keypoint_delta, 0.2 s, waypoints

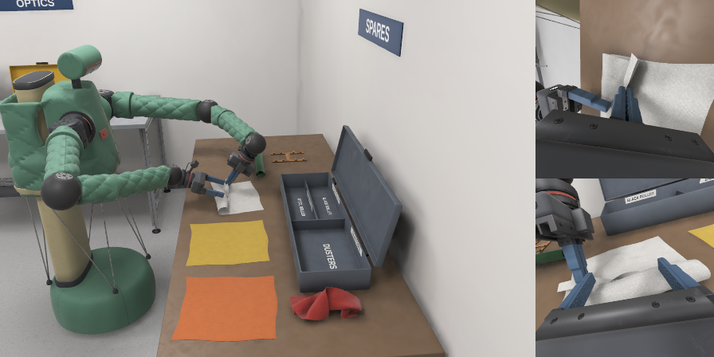R -206 835 1730, 94 33 7, 7 0 -100, 110. L -183 850 1822, -58 81 -3, 81 58 5, 2. Base. Camera 1686, -1 42 91, 100 2 0

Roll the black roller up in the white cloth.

R493509486489481523516482526 L499499500498499499505504500 B500500500
